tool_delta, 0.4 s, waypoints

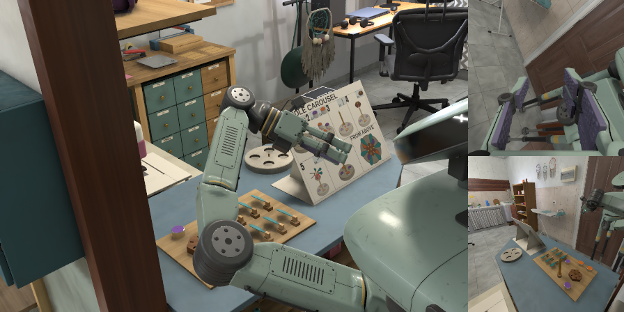R 187 524 975, 86 44 -24, 14 -66 -74, 50. Base. Camera 883, -3 46 89, 100 7 0

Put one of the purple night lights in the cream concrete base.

R476451481546514478500
